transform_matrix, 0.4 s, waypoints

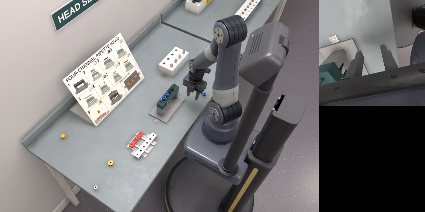R 270 -117 85, 0 0 -100, -100 0 0, 38. Base. Camera -111 793 1262, 33 -51 -79, -84 -55 1
matrix: 0.004 -1.000 0.004 0.270 -1.000 -0.004 0.003 -0.117 -0.003 -0.004 -1.000 0.085; gripper: 0.038
base: 0.000 0.000 0.000

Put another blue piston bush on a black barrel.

matrix: 0.004 -1.000 -0.003 0.246 -1.000 -0.004 -0.002 -0.219 0.002 0.003 -1.000 0.050
